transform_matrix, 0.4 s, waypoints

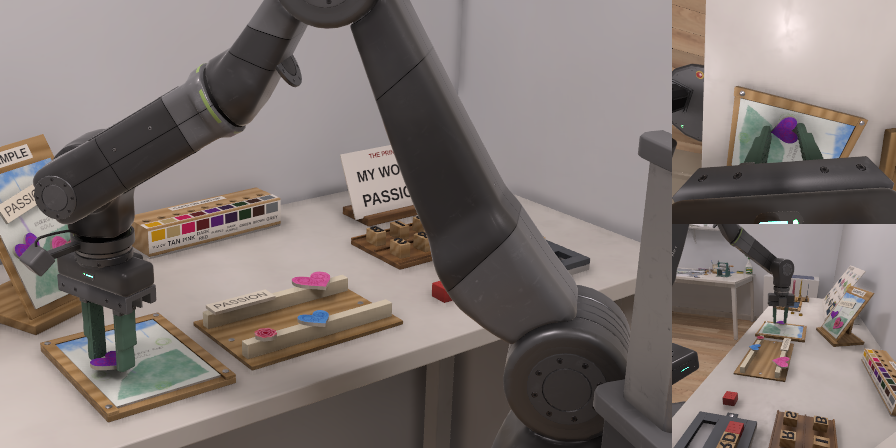R 387 403 38, 1 0 -100, 81 59 0, 36. Camera -733 503 603, 89 -30 -35, -31 -95 1
matrix: -0.590 0.808 0.006 0.387 0.808 0.590 0.000 0.403 -0.004 0.004 -1.000 0.038; gripper: 0.036

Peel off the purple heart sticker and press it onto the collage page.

matrix: -0.589 0.808 0.006 0.387 0.808 0.589 0.001 0.404 -0.003 0.005 -1.000 0.034; gripper: 0.028
